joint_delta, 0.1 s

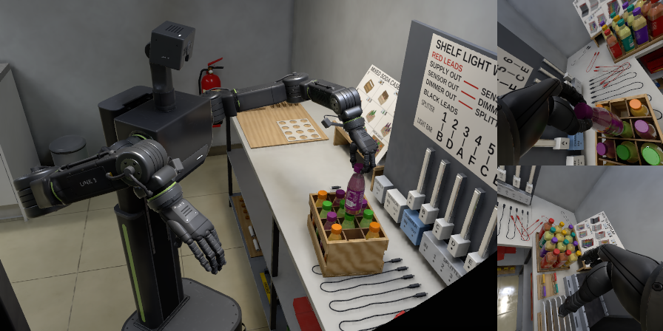R joints 154 72 -127 89 98 -79 14, 501 -446 1250, 0 1 -100, 100 -1 0, 81, tips 13 -10 103, 18 89 104, 3 90 105, -11 90 102, -24 88 86. L joints 102 43 -87 85 87 -66 19, 625 172 1141, 0 0 -100, -91 42 0, 24, tips 13 -20 104, 20 -57 105, 5 -57 105, -9 -36 47, -18 -35 43. Torso joints 744. Base. Camera 885 -908 1806, -43 73 -52, 86 50 -1

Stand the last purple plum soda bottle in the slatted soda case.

R502499500504499498504500 L501504501503501500499485t501486496i499508498m500505498r500500500l500500500 B513480475
